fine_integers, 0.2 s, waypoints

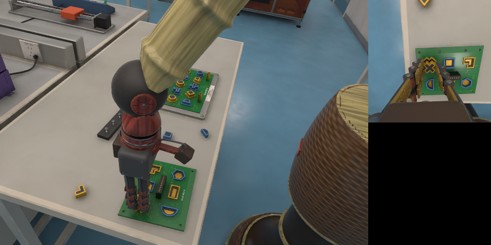R 508 393 43, 0 -1 -100, 25 -97 1, 28. Camera 335 660 531, 27 -71 -65, -90 -43 11
50753,39287,4262,31099,4011,-56,2755

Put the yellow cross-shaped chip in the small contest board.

50680,39280,4013,31160,4049,-23,1902
